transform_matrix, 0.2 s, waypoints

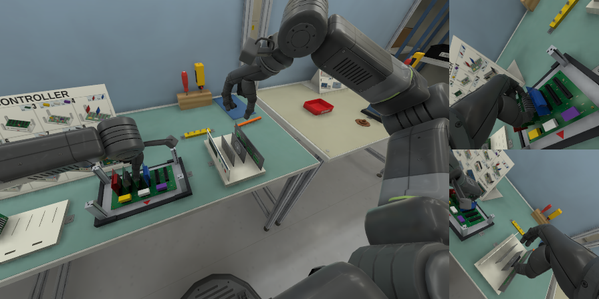R 442 -221 270, 0 0 -100, 94 34 0, 46, tips 15 16 124, 24 77 125, 6 78 125, -10 40 66, -21 40 60. L 502 96 85, -5 26 -96, -100 0 5, 21, tips 15 -22 124, 16 -70 125, 6 -45 63, -10 -43 56, -22 -42 51. Base. Camera 100 -34 502, 65 -29 -70, -38 -92 2
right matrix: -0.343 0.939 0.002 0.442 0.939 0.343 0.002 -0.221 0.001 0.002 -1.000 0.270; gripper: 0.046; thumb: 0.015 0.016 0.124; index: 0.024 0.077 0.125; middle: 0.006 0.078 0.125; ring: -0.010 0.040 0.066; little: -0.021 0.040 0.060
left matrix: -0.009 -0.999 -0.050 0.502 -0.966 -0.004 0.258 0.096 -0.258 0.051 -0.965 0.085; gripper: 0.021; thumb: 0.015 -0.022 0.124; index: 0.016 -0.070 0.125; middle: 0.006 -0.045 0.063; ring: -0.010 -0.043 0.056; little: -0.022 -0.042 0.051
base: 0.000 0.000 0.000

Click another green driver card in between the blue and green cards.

right matrix: -0.343 0.939 0.002 0.442 0.939 0.343 0.000 -0.220 -0.001 0.002 -1.000 0.270; thumb: 0.015 0.017 0.124
left matrix: -0.008 -0.999 -0.049 0.503 -0.966 -0.005 0.258 0.096 -0.258 0.050 -0.965 0.083; gripper: 0.006; thumb: 0.018 -0.050 0.116; index: 0.019 -0.042 0.116; ring: -0.010 -0.044 0.055
